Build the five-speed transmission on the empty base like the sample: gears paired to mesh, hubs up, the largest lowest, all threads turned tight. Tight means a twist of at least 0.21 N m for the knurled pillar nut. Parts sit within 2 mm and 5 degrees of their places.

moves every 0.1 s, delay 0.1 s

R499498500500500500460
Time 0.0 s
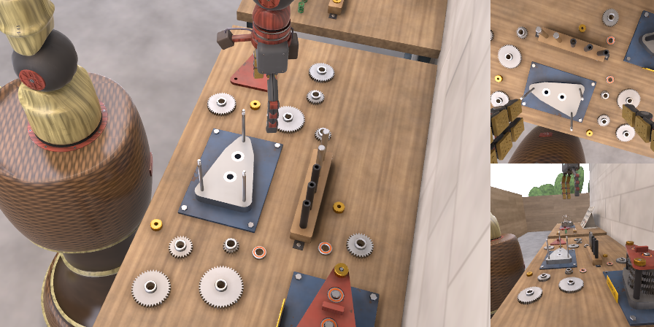C554 R509709441500600500506500400132e415597463

R500495500500498500460
R503489501500494500460
R511493504500488500500
R521505508500482500500
R529521511500477500460
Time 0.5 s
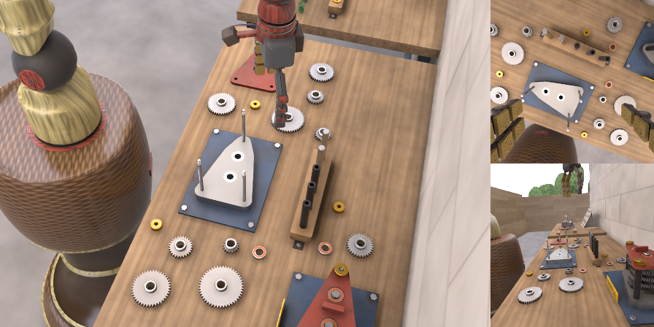C554 R512707442499600500519500402127e416597463

R533530512500475499460
R532535512500473499460
R531536511501472499460
R529537511501472499460
R527539510500472499460
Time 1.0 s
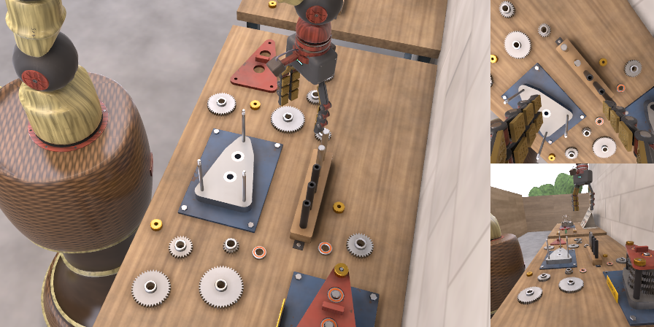C554 R529724448499600500562501421084e436604462

R525541509500472498463
R522543508500472498500
R516545506500473499500
R510547504500474499500
R505544502501481499500
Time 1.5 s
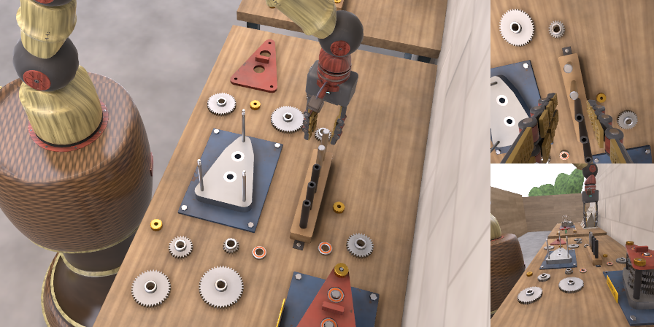C554 R541747453499600499592501460042e455615462

R500538500501491499500
R499528499
R498519499
R499509500
hold
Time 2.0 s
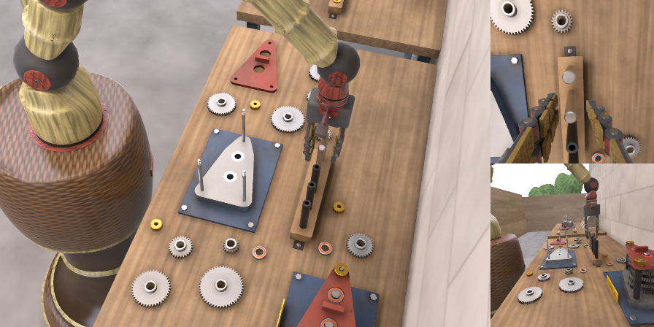C554 R542763453499600500596501472042e464623461

hold
hold
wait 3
R498497499
hold
hold
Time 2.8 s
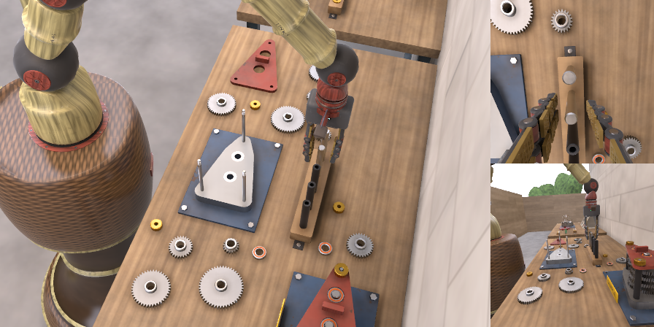C554 R542763453500600500596500472042e464623461

hold
R499499500500499500460
R499500500500499499460
R498501500500500499460
hold
hold
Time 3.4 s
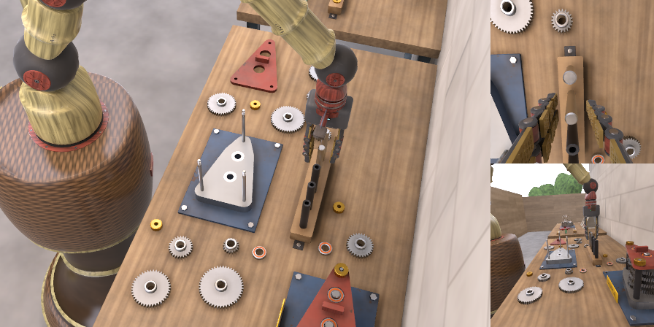C554 R542764453500600500596500472042e464623461

R499498500500500500461
hold
hold
hold
hold
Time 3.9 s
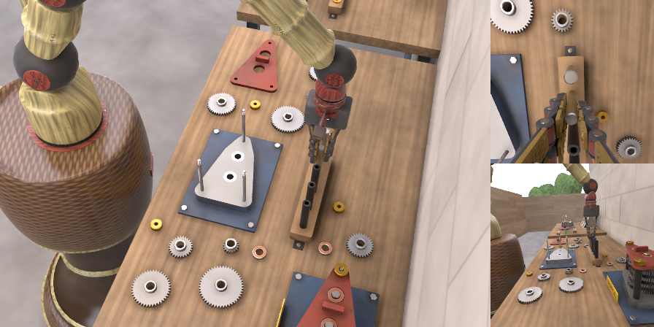C554 R541764453500600500596500472014e464623461

hold
hold
R499491500
R498482500
R498470500
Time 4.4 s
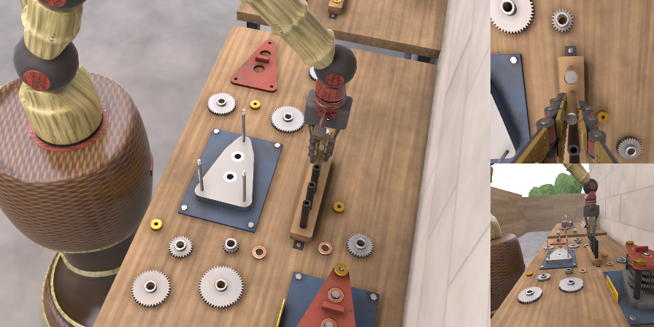C554 R541763453500600500596500472013e464623461

R494463500
R480464499
R464472498
R450483497
R444490497
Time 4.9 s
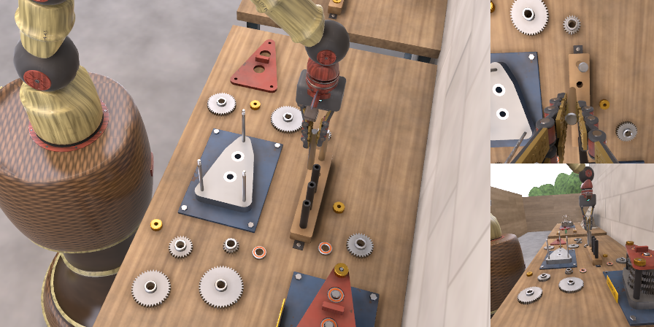C554 R534749453501600500596499472013e451613462

R442495497
R442497497
R443497497
R444498497
R453504498
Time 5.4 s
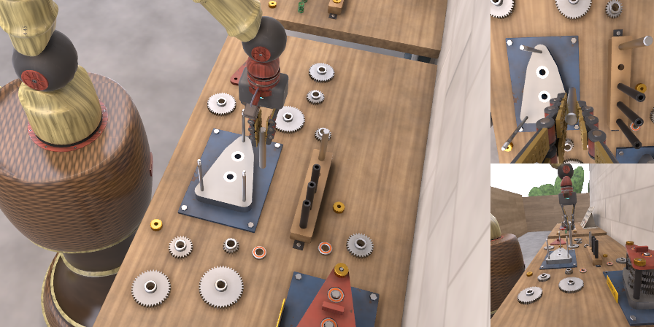C554 R505746451501600500596499472013e429604463

R464511498
R480515498
R492513499
R498506499
R499501500
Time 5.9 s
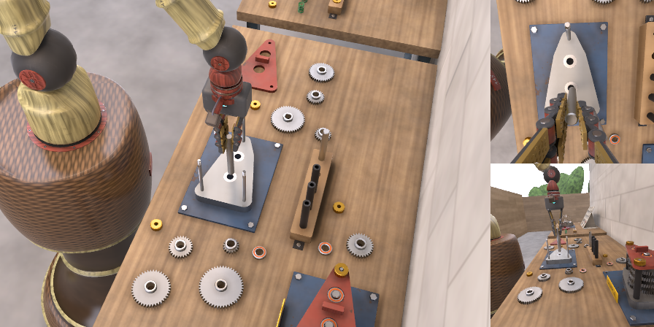C554 R489752450500600500596500472013e422603463

hold
hold
R497503500
R497508500
R497509500
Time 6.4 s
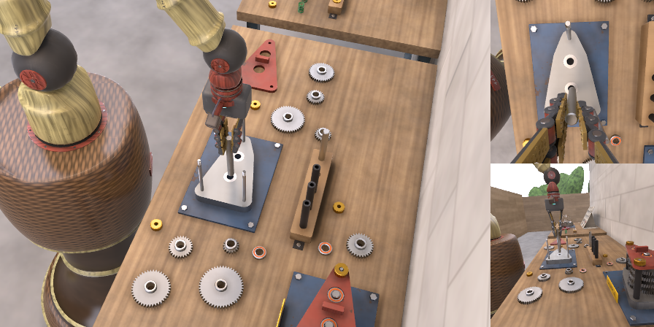C554 R489753451501600500596500472013e422603463

R499506500
R499505500
R499506500
R499509500
R499510500
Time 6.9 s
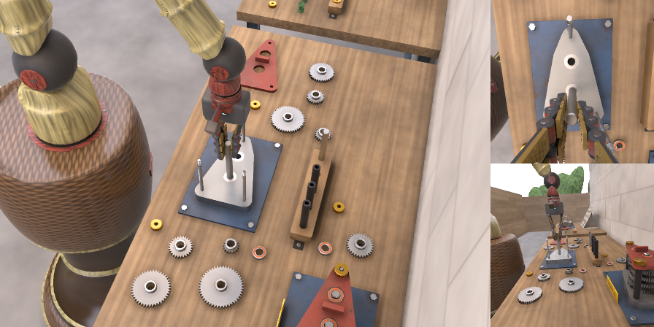C554 R488758451500600500596500472013e426605462

R499507500
R499503499
hold
hold
R499498500
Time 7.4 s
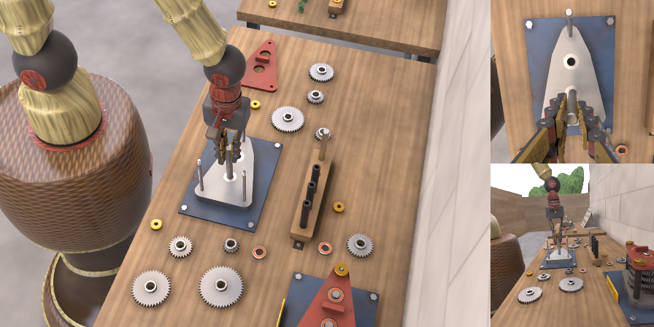C554 R488762451500600500596500472013e429606461

hold
R499499500499500500520
R499498500
R499497500500500500500
hold
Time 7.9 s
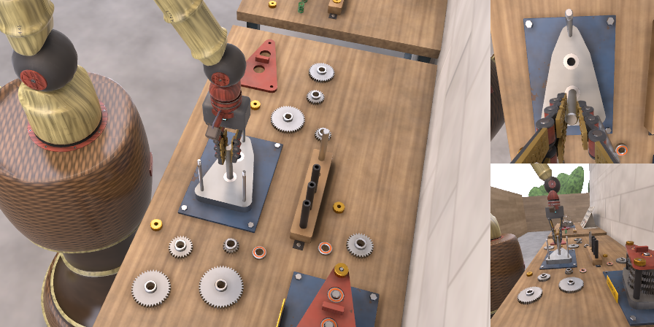C554 R488762451500600500596499472016e429606462

hold
hold
R499497500
R499490500
R499482499
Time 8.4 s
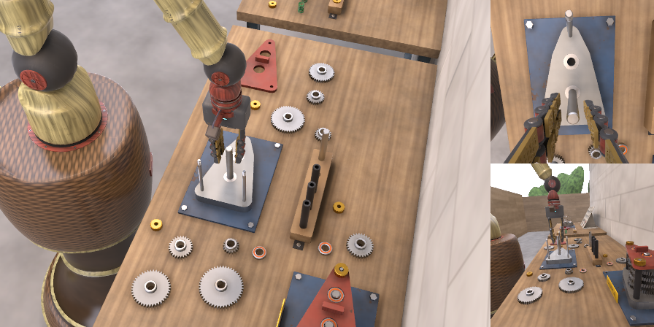C554 R488761451500600500596500472034e429606462

R500469499
R502461501
R514463504
R528474508
R543487510
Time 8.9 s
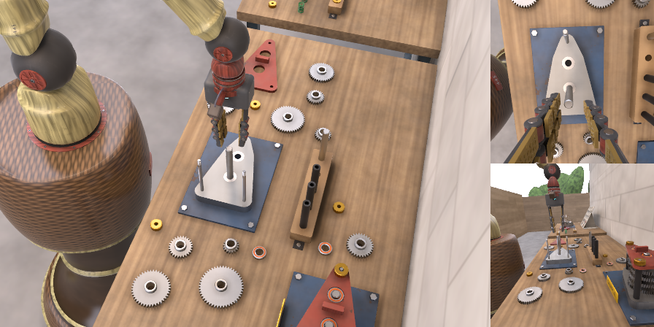C554 R492745452501600500596499472034e419601464

R551497512
R553502513
R551502514
R550501513
R551501513
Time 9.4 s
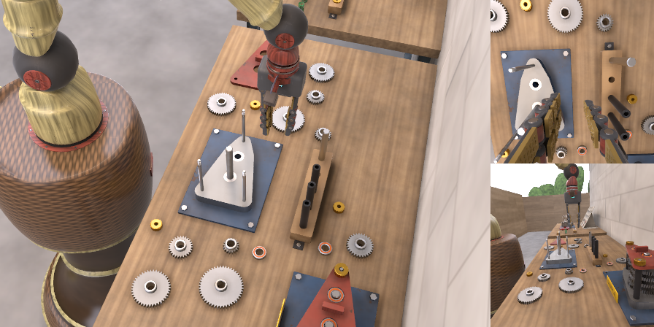C554 R519745459499600500596501472034e437606465

R551503513
R549507512
R539516509
R526525506
R511531503
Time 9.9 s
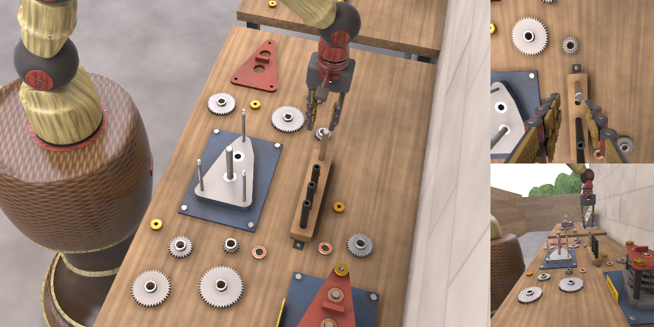C554 R543750465499600500596501472034e457616467

R502531500
R497525499
R498515499
R499506499
hold
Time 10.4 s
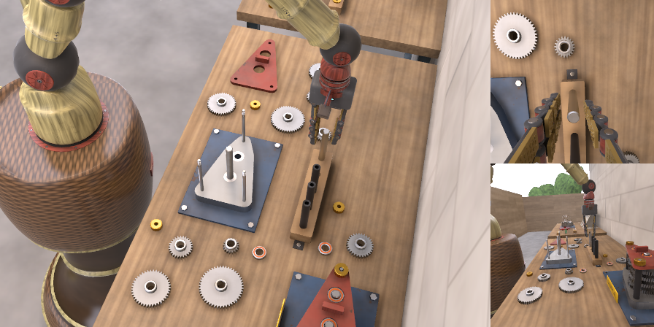C554 R545763465500600500596500472034e465624467

R499499499
hold
R499499499500500500466
R499500499
R500500498
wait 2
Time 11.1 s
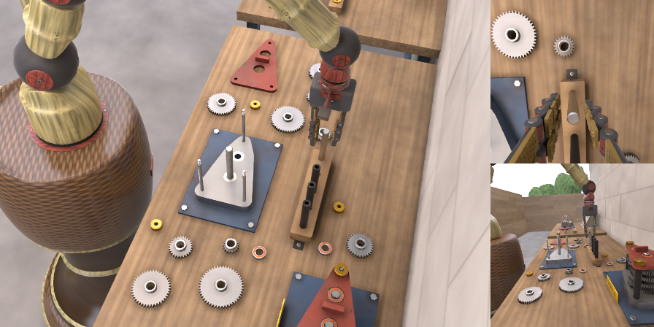C554 R545764465500600500596500472034e466624467

hold
hold
hold
hold
hold
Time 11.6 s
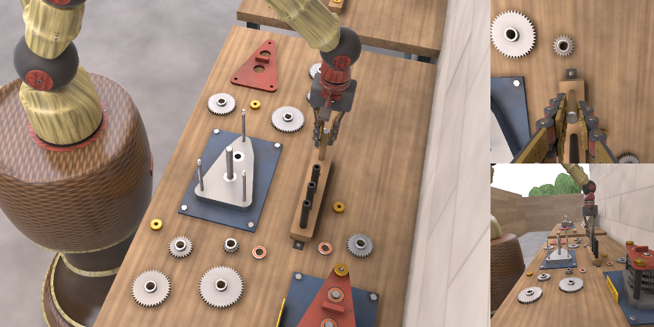C554 R545764465500600500596500472014e466624467

R499491500
R498482500
R498470499
R493464499
R480464500
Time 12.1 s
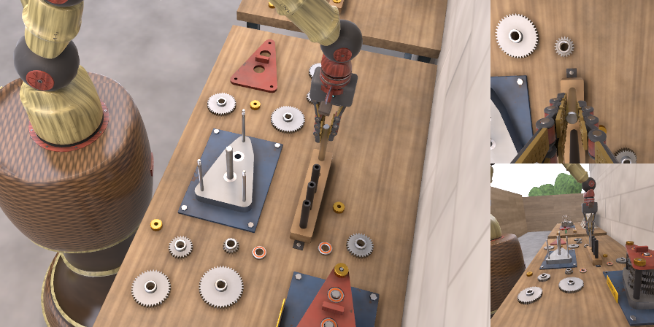C554 R545758465500600500596500472014e462621467

R465472501
R451483501
R444491501
R442495500
R443496500
